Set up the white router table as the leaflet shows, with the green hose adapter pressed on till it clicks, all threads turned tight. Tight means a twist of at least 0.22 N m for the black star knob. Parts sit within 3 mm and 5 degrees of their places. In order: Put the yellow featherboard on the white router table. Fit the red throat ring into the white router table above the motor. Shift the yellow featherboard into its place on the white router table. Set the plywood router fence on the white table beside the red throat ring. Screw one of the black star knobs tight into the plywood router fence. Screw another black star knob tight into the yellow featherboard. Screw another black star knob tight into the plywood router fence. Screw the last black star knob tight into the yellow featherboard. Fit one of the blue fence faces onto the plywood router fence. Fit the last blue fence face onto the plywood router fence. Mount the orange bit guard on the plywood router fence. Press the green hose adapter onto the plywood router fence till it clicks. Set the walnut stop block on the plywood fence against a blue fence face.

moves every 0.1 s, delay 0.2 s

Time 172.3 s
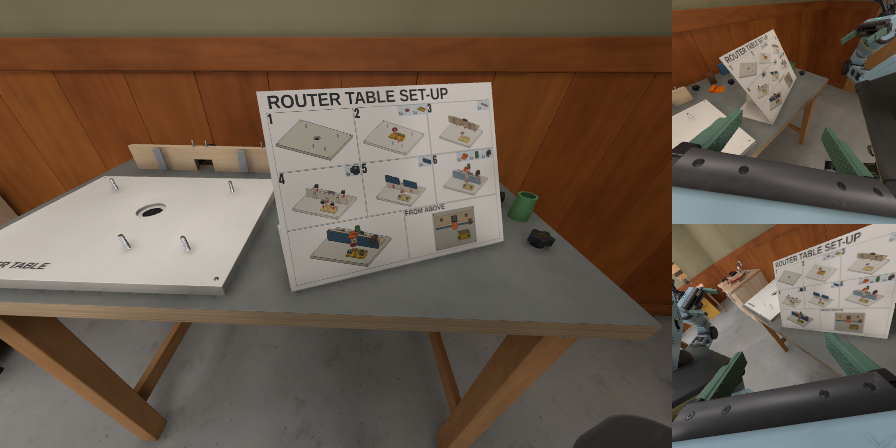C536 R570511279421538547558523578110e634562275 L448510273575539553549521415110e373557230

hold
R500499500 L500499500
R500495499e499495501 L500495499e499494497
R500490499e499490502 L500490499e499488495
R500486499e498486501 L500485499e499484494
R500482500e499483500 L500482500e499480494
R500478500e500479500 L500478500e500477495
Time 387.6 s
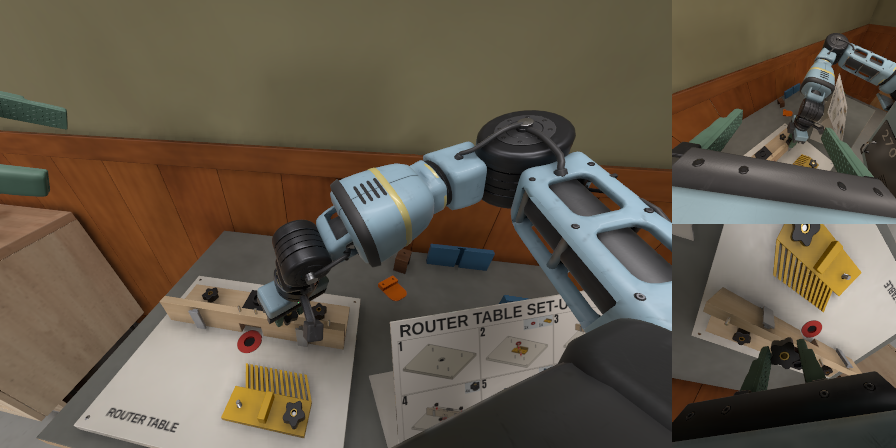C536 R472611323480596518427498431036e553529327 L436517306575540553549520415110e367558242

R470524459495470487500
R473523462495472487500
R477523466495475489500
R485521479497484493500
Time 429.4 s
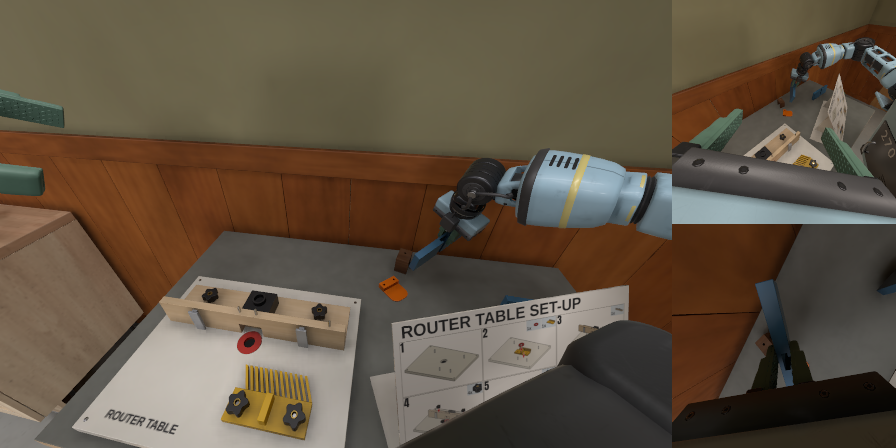C536 R570604377503593535564525427017e619538303 L437516305575540553549520415110e367558242

R448501472499465491500
R448500472499465492500e479490516
R448500472500465492500e475488517
R448500471501464492500e472489517
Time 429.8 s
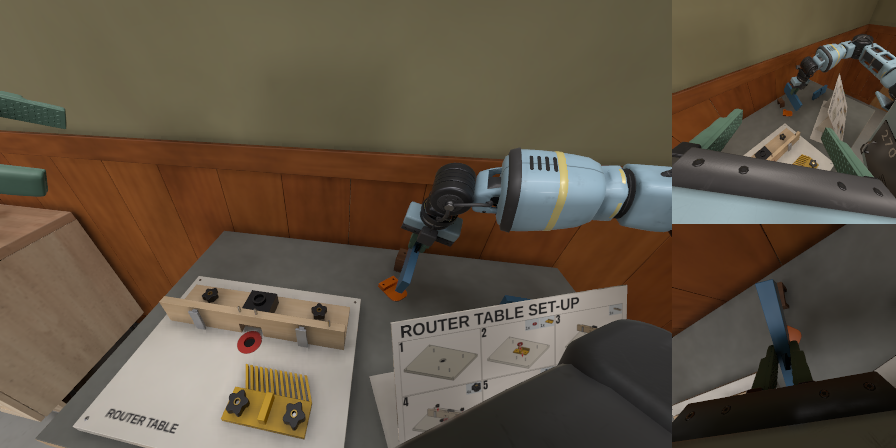C536 R547602366497593536595514472017e611534309 L436517306575540553549520415110e367558242

R449499472501465492500e469489517
R450500472500466492500e467488517
R451499473498466493500e464490516
R453496474497467493500e463490514
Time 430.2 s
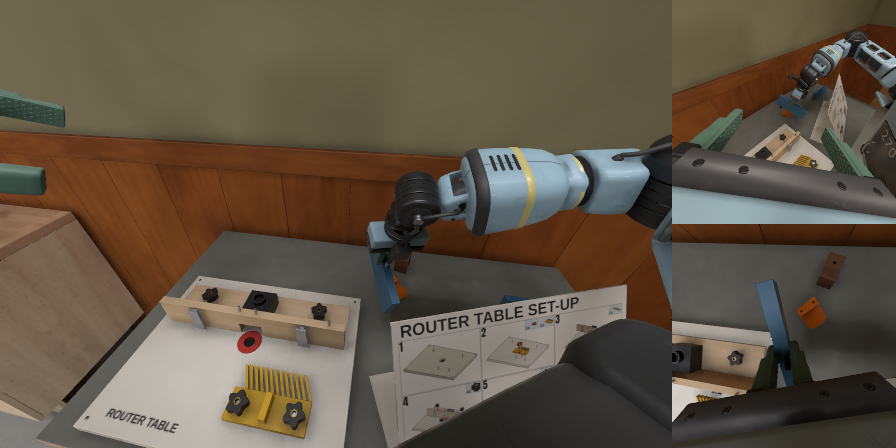C536 R524602355490594532597501525017e597529318 L436517306575540553549520415110e367558242

R457494475496470493500e461490512
R460495475495471492500e460492511
R462493477494472492500e460494509
R464492478493474492500e459496507
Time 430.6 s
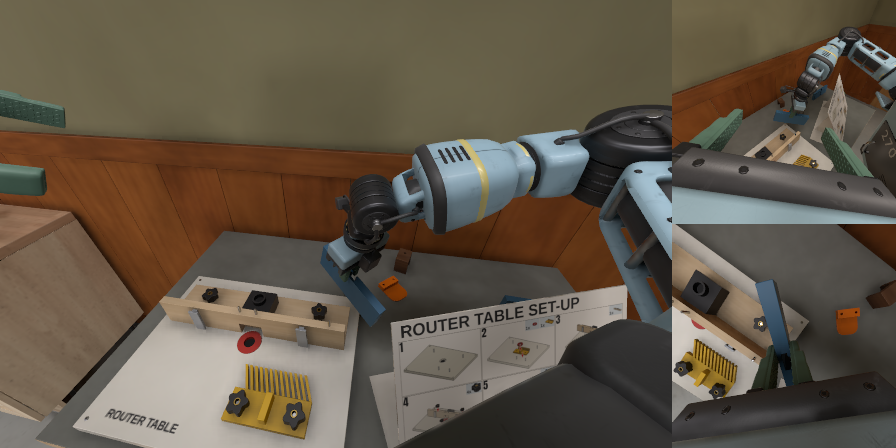C536 R504601343488597521573494568017e580525323 L436517306575540553549520415110e367558242

R466492479493475492500e459498505
R467492479493475492500e458499503
R472493482494478493500e463500501
R479494487496484495500e472501499
